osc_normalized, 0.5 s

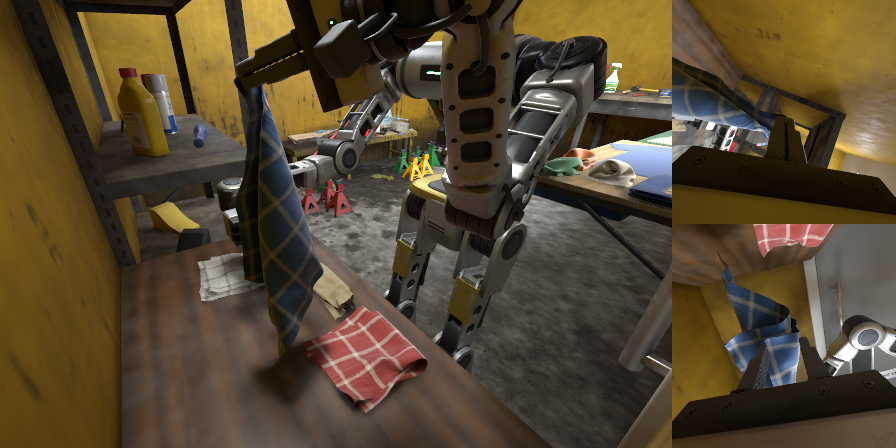R 530 106 1008, -11 99 -9, -99 -11 0, 42. L 571 170 1258, 53 -80 -30, 22 -20 95, 2. Base. Camera 685 517 1269, -46 -76 -46, -85 52 -2

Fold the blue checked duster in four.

[-0.002, -0.001, -0.001, 0.000, 0.000, 0.000, 0.23, 0.000, 0.000, 0.000, 0.000, 0.000, 0.000, 0.96, 0.000, 0.000, 0.000]
